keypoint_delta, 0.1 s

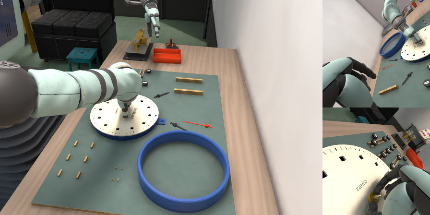R -97 490 620, 0 100 2, -3 -2 100, 6, tips 13 25 90, 17 51 92, 6 37 54. L -18 349 916, 12 95 -29, -34 31 89, 48, tips 13 2 104, 13 -80 105, 5 -36 62. Base. Camera 520, 2 60 80, 100 -3 0

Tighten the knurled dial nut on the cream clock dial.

R500500500500500495500500504t499497500i499502500m500500501 L500500500501498496498501504t500500500i501500500m500500500 B500500500
